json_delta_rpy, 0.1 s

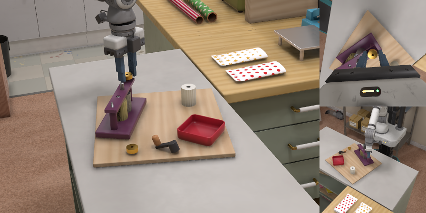R 603 169 113, 1 0 -100, 84 54 1, 33. Camera 299 -1129 708, 26 85 -47, 95 -31 -4

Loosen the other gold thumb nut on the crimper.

{"arm": {"position": {"x": -0.4, "y": 0.3, "z": -0.2}, "rotation": {"roll": 0.2, "pitch": -0.1, "yaw": -11.7}}}
